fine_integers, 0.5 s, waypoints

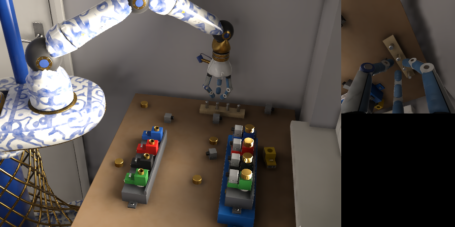R 644 79 907, 0 1 -100, 98 20 0, 23, tips 0 -19 147, 17 10 147, -17 10 147. Base. Camera 301 -1218 1758, 10 81 -58, 99 -13 0
64401,7930,90727,-19839,-24293,-67,2320,0,-1939,14673,1703,951,14694,-1727,991,14694,0,0,0

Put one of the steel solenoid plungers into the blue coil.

64559,7938,86878,-19751,-24424,-102,2361,0,-1935,14630,1754,1003,14728,-1757,1008,14707,-7,4,-1
